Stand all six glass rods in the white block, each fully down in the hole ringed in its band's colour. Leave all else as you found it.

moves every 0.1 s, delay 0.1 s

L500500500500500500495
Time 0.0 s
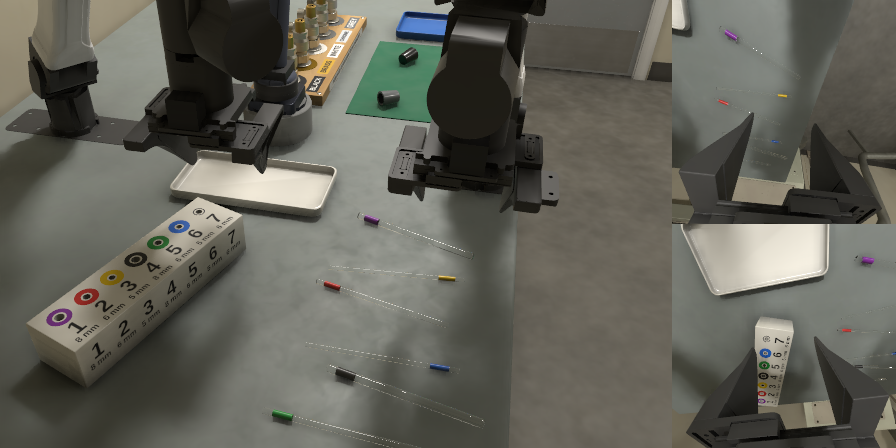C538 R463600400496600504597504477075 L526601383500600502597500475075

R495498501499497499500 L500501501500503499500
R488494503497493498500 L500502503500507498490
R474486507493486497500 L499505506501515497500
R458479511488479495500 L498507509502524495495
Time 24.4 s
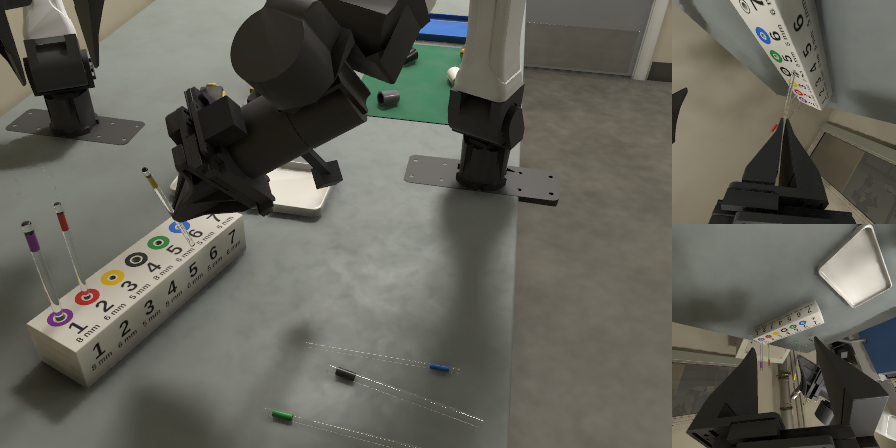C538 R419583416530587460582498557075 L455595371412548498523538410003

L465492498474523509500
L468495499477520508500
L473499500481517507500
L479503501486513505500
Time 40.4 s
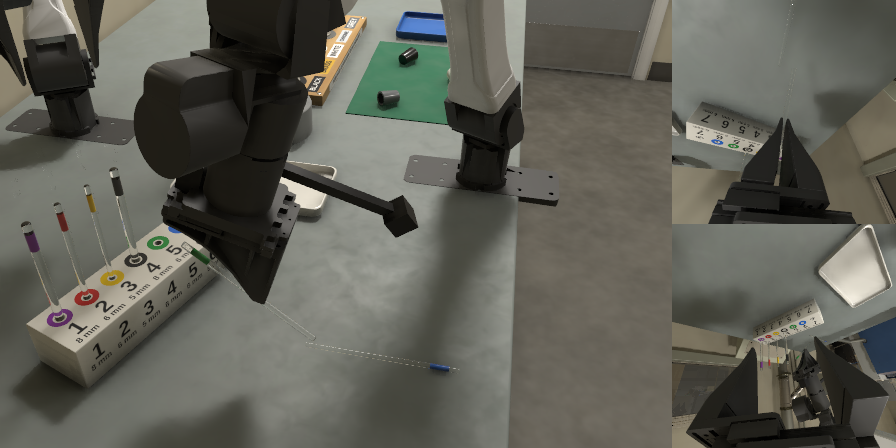C538 R419583416530587460582498557075 L474608359464593502482495402005

L470473540510499532500
L474471536509500532500
L474473532507502531500
L473476527504502528500
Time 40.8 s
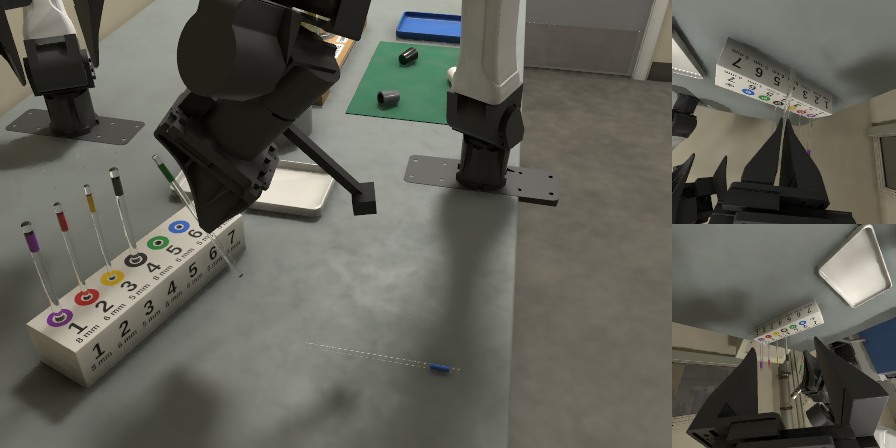C538 R419583416530587460582498557075 L462598374429569511485501401005

L472484519502501522500
L471491515500499518500
L475498512500499513500
L481503510500499509500
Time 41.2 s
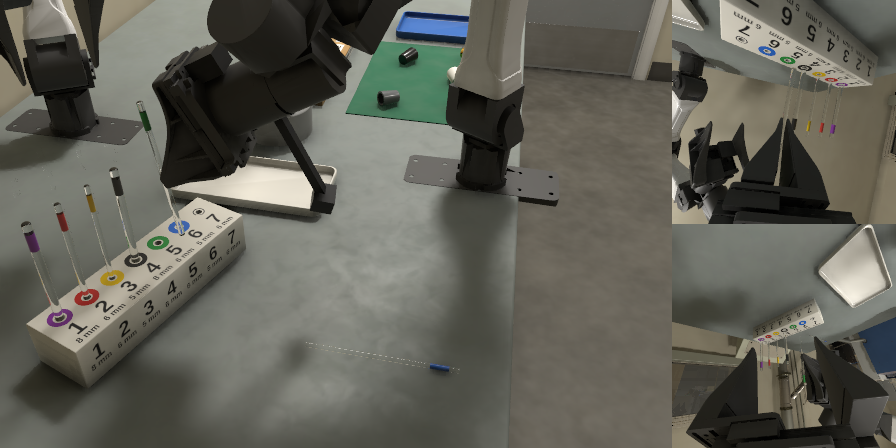C538 R419583416530587460582498557075 L450592382410541514485500401005

L489506506
L496510503
hold
L500507502
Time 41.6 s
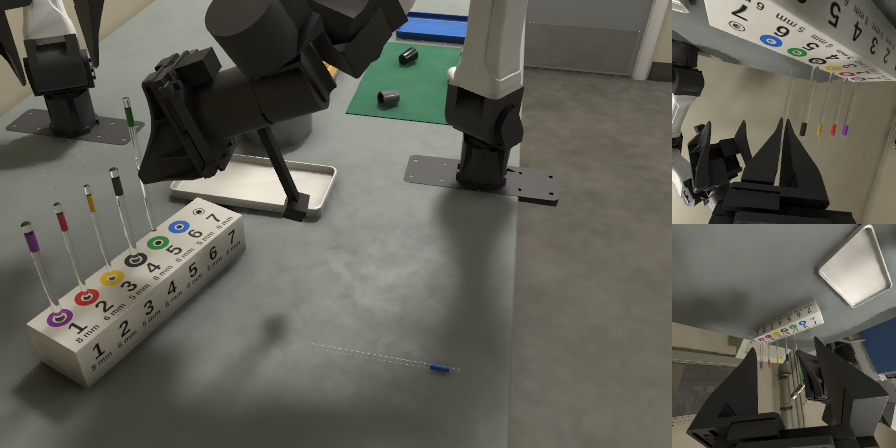C538 R419583416530587460582498557075 L447594384408536513486498401005

hold
hold
L502505499501498500500
L503509498502496500500
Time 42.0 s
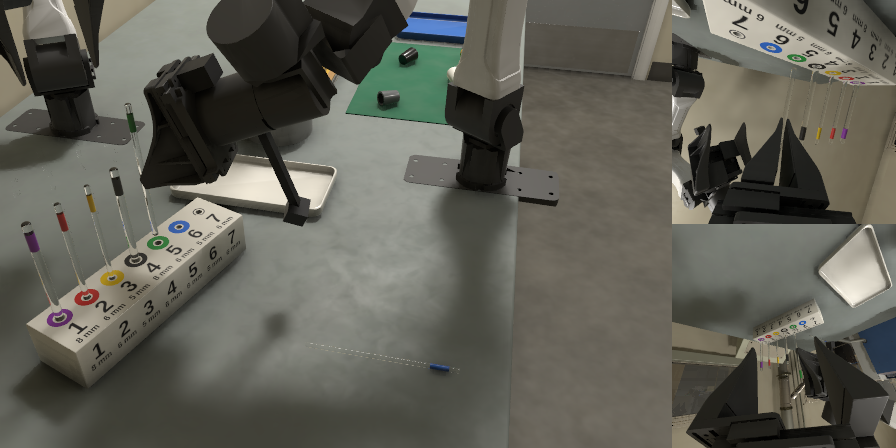C538 R419583416530587460582498557075 L447594384408536513485499401005

L502514500
L501514500
L500510500
L501509501501499498500
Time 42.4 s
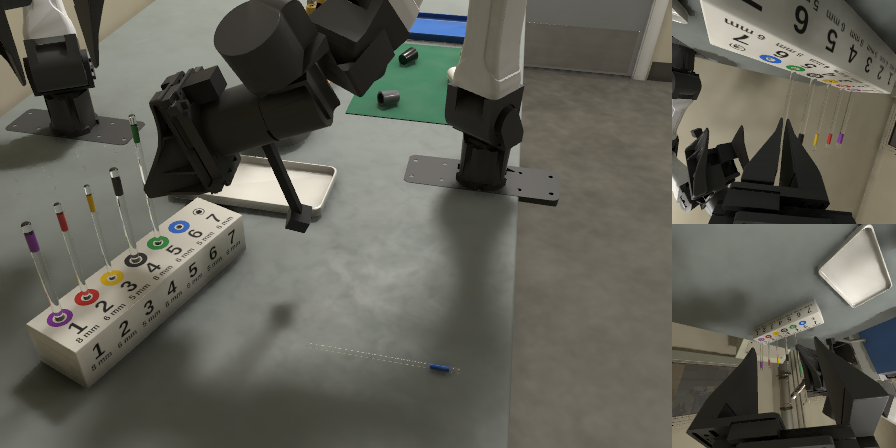C538 R419583416530587460582498557075 L447597384407535511488499401005

L502507499
hold
L501507501
L501511501502499499500
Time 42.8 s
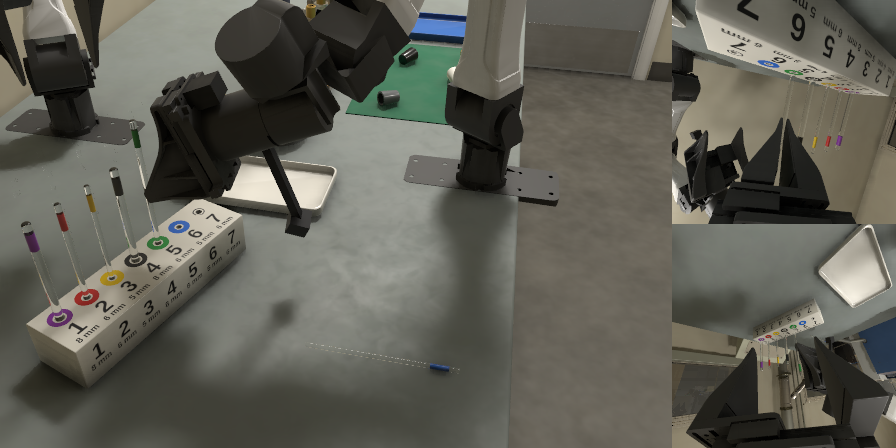C538 R419583416530587460582498557075 L447598384407535510489499401005

L501516500502498499500
L500520502
L501522500
L501520501501499499500
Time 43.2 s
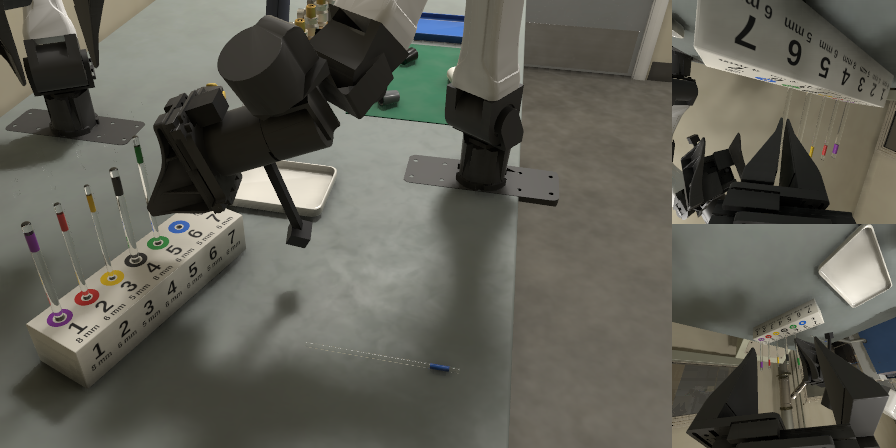C538 R419583416530587460582498557075 L447603384407535510490500401005

L500517502502499498500
L501511501
hold
hold
L500504501501500499513
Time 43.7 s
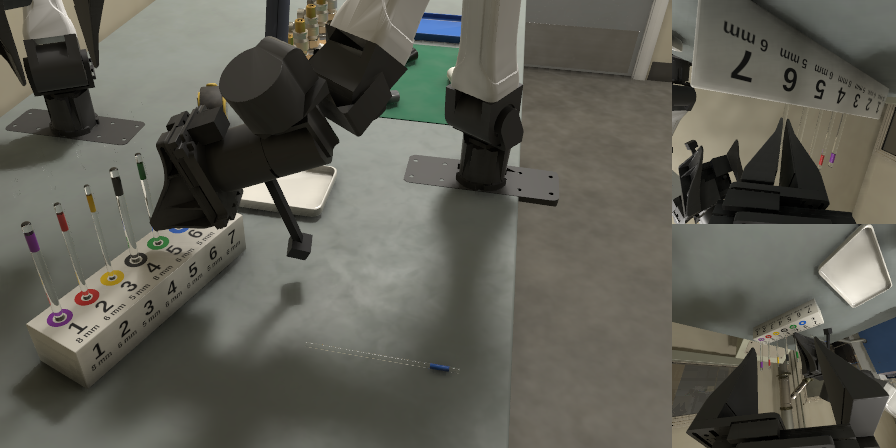C538 R419583416530587460582498557075 L447607384407536509490501400005

L502500501500500500500
L509498500
L518496500502499499500
L526495494509493498500
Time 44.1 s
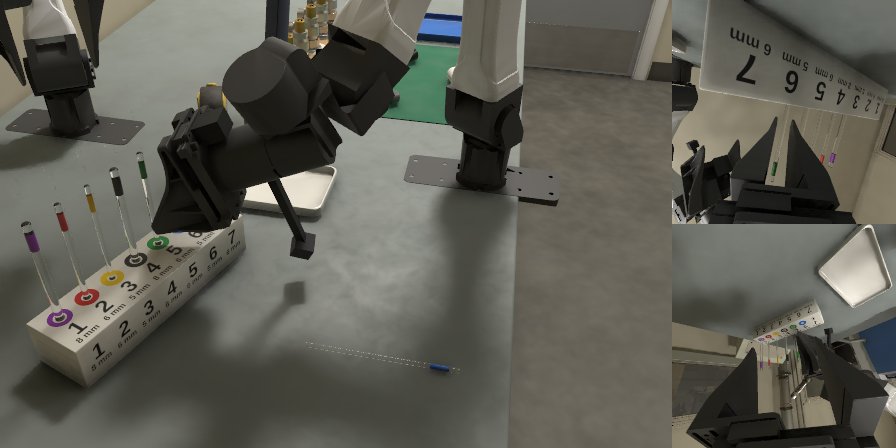C538 R419583416530587460582498557075 L450607384407536509491502400018

L528496488516485496500
L527499486522480494500
L525502487526477493500
L524504487527476493500
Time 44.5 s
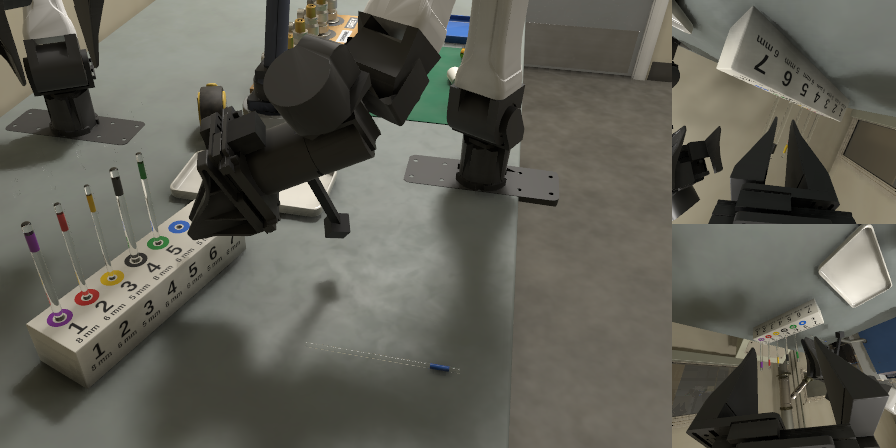C538 R419583416530587460582498557075 L460607379409542498515527405018

L523504485526475494503
L521503484525475494500
L518502484524476494503
L517501484524475495500
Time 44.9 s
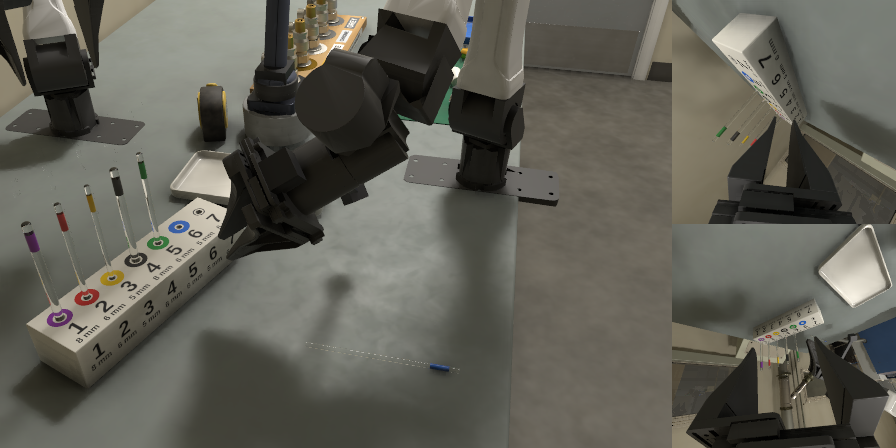C538 R419583416530587460582498557075 L467609374416552487543551425022

L518503485524475495500
L520506486525474494500
L520506487526475494503
L520506487526474494500
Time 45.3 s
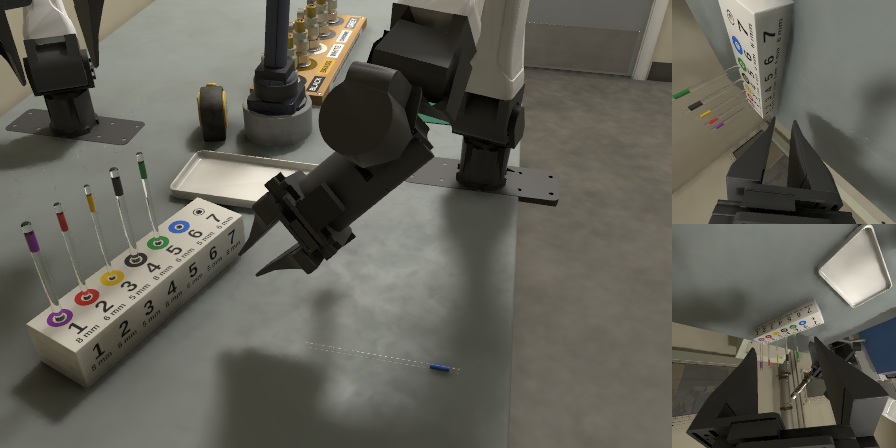C538 R419583416530587460582498557075 L474610369426564480566565462025

L520505487525474495500
L520506488524474495500
L521506489524473495504
L521506490524473494500
